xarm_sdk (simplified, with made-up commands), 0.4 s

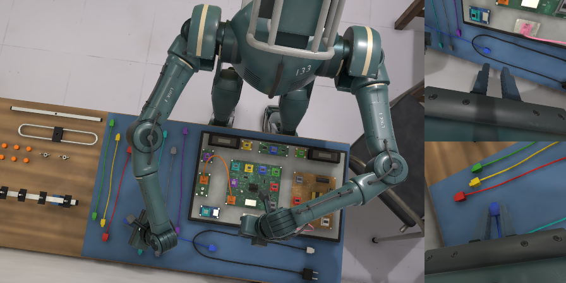R 574 -374 37, -16 -64 -75, -97 23 2, 17. L 555 -14 181, 18 -31 -93, 8 95 -30, 22. Base. Camera 565 -121 1420, -21 -2 -98, -15 99 1
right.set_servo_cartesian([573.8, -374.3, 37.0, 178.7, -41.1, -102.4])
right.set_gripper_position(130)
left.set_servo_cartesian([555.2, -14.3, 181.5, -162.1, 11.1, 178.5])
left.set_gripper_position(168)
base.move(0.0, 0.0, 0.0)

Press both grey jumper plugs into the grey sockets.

right.set_servo_cartesian([573.8, -374.4, 37.0, 178.7, -41.1, -102.4])
right.set_gripper_position(0)
left.set_servo_cartesian([562.7, -61.9, 151.8, -166.4, 18.7, 161.3])
